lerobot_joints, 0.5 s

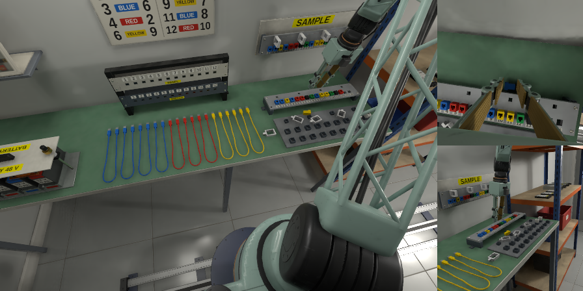R joints 37 50 93 13 35 -47, 745 -485 893, 12 7 -99, -1 -100 -8, 41. Torso joints 163. Base. Camera 48 195 1579, 53 -12 -84, -22 -98 0
{"j1.pos": 37.1, "j2.pos": 49.9, "j3.pos": 93.0, "j4.pos": 13.4, "j5.pos": 35.0, "j6.pos": -47.4, "grip.pos": 23, "t1.pos": 162.9, "forward.pos": 0.0, "left.pos": 0.0, "turn_left.pos": 0.0}

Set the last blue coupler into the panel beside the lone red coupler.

{"j1.pos": 37.1, "j2.pos": 50.6, "j3.pos": 93.4, "j4.pos": 14.3, "j5.pos": 33.3, "j6.pos": -47.8, "grip.pos": 23, "t1.pos": 162.9, "forward.pos": 0.0, "left.pos": -0.1, "turn_left.pos": 0.0}
